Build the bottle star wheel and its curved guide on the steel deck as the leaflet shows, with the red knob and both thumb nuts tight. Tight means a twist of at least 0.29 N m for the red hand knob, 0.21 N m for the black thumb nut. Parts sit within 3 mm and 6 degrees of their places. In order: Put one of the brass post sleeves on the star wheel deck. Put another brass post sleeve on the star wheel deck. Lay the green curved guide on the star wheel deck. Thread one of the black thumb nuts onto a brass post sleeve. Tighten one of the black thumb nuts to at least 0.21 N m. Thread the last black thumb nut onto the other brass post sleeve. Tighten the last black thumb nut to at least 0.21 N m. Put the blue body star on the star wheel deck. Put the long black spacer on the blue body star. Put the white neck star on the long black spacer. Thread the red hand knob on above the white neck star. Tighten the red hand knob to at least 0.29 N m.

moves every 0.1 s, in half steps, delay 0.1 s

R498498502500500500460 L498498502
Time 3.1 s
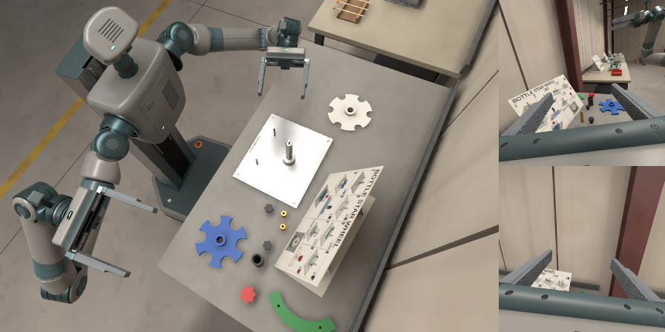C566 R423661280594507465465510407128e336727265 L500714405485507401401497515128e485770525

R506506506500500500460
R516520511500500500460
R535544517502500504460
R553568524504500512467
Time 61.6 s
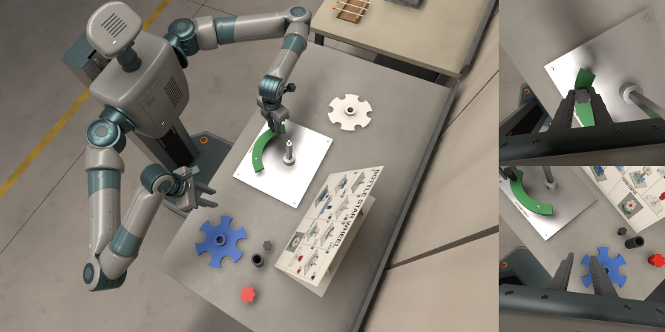C566 R439754332538592507518500402036e363731273 L491783415499600501565501424031e517725495

L500498500500546500500
L500500500500592500500e500498496
L500500500498628500500
L498498500498640500500
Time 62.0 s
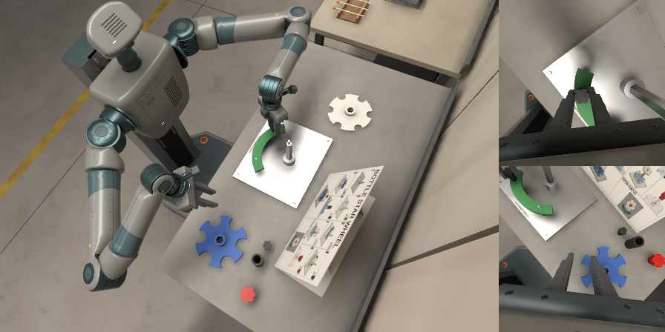C566 R439754332538592507518500402036e363731273 L491783415499600501540501408031e517724495

L498498500498644500500
L498498500498646502500
L498498500498646502500e500500500
L498500502498648502500
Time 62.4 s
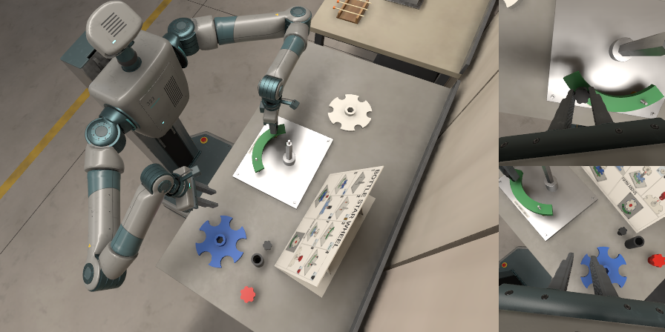C566 R439754332538592507518500402036e363731273 L491783415500600501461501408031e518724495

L498500502498648502500
L498500502498646502500
L500498502500646502500e500498500
L500498502500646502500
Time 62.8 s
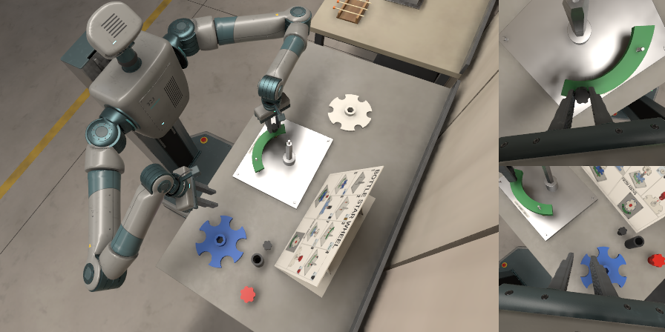C566 R439754332538592507518500402036e363731273 L491783415500600501405501468031e518724495

L500498502500646502500
L500498502500646502500
L500498502500646502500
L500498502500646502500e500500502
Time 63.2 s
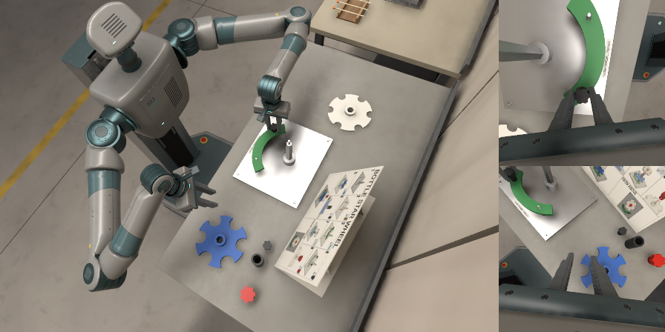C566 R439754332538592507518500402036e363731273 L491783415501600500418501557031e517725495

L500498502502646502500
L500498502502646502500
L500498502502646502500
L500498502502648502500e500498494
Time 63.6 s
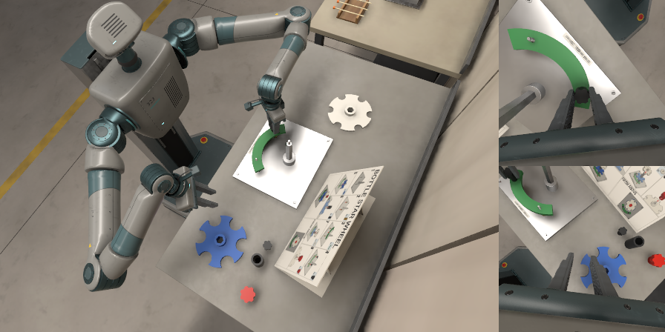C566 R439754332538592507518500402036e363731273 L491783415500600500477500597031e517725496

L500498502502648502500
L500498502500646500500
L500498500500646500500
L500498500500646500500e500498494
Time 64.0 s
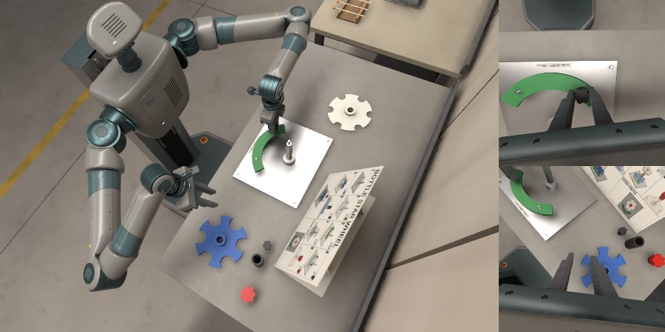C566 R439754332538592507518500402036e363731273 L491783415499600500557500582031e517725496

L500498500500646500500
L500498500500640500500
L500498500500608500500
L500498500500570500512
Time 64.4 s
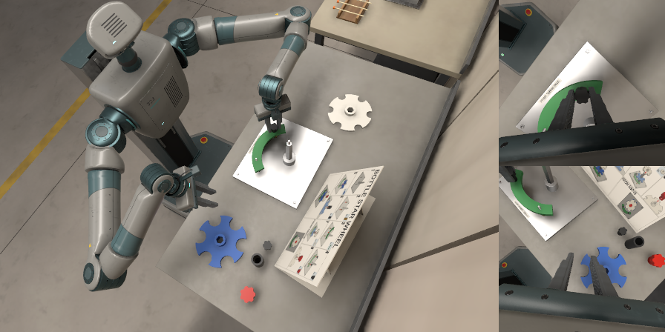C566 R439754332538592507518500402036e363731273 L491783415499600500599500516031e517725495

L500498500500536500500
hold
hold
L498500502500494500500
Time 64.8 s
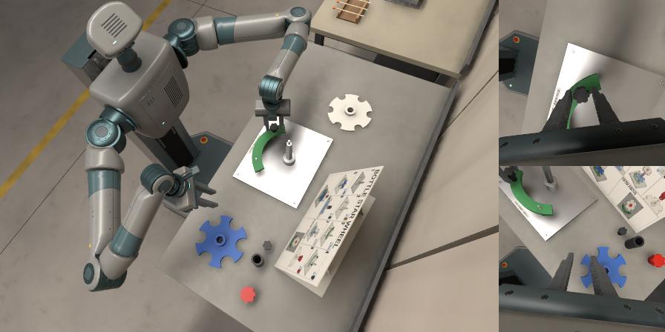C566 R439754332538592507518500402036e363731273 L492783415500600501600501493043e518725495

L498500502500454500500e500498498
L498500502500410500500
L500498502500376500500
L498498502500360500500
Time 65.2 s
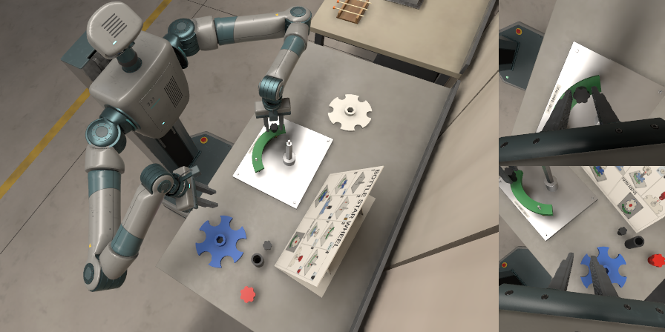C566 R439754332538592507518500402036e363731273 L491783415499600501597500523043e518724495

L498498502500356500500e500500502
L498498502500354498500
L500498502500354498500
L498498502500354500500
